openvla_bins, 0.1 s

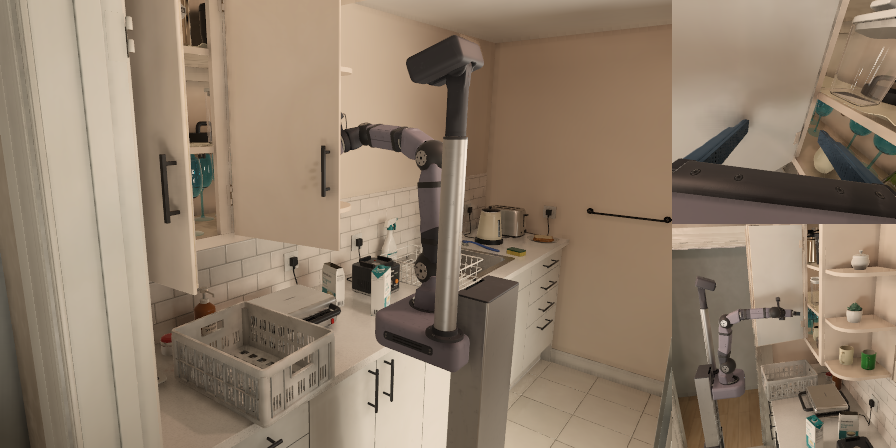R -153 -190 1413, -91 33 -26, -35 -22 91, 128. Camera 782, 0 -98 -21

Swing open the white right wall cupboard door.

116 125 117 129 133 131 255
